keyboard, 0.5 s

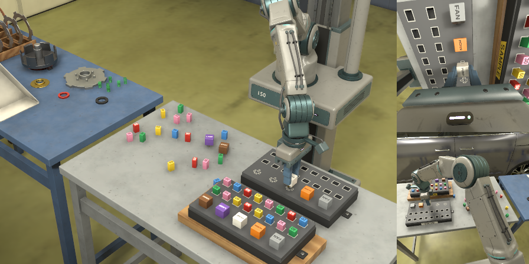R 258 1025 1273, 1 100 0, -65 0 -76, 26. Camera 1107, 0 57 82, 100 0 0

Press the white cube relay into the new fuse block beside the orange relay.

> a1 f1 x10
